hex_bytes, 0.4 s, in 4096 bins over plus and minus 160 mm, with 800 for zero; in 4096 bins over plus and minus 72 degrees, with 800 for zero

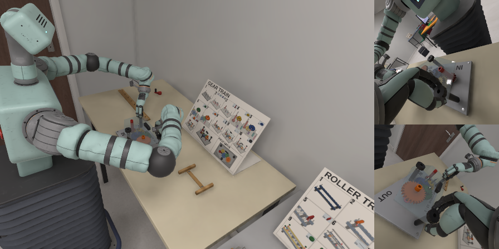R -74 712 872, 1 100 -2, -44 2 90, 32, tips 12 17 104, 21 62 105, 5 61 106. L -194 712 1048, 0 100 -1, 5 1 100, 22, tips 11 -23 104, 20 -58 105, 5 -57 105. Base. Camera 807, 4 59 81, 100 -7 0

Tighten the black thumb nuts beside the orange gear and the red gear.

7FE8017FD7F47F22A6A1E80B8158008017EA8007FF7E88007F77FB7FE7F9801B1BAF27D592C85380975082580A75E81E800800800
